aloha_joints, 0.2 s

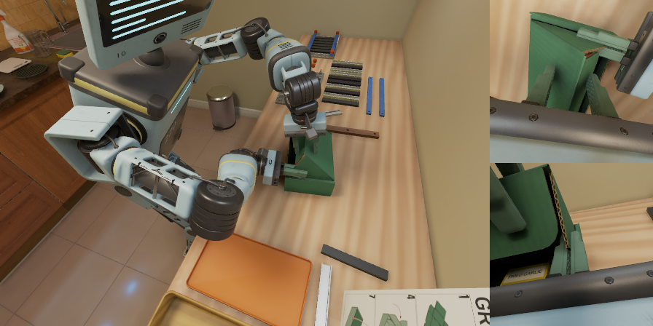R joints 116 25 -124 120 -10 -98 120, 564 -107 100, 100 -2 -7, -2 -100 -1, 2. L joints 133 -3 -102 66 -79 82 -23, 565 -66 161, 17 0 -98, -98 1 -17, 45. Torso joints 407. Base. Camera 503 -587 677, -17 64 -75, 98 18 -7
[2.326, -0.051, -1.776, 1.156, -1.374, 1.424, -0.404, 0.41, 2.028, 0.428, -2.164, 2.091, -0.172, -1.716, 2.100, 0.02, 0.407, 0.000, 0.000, 0.000]

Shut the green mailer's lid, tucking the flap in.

[2.318, -0.051, -1.781, 1.156, -1.375, 1.419, -0.404, 0.40, 2.028, 0.426, -2.166, 2.090, -0.189, -1.726, 2.102, 0.00, 0.407, 0.000, 0.000, 0.000]
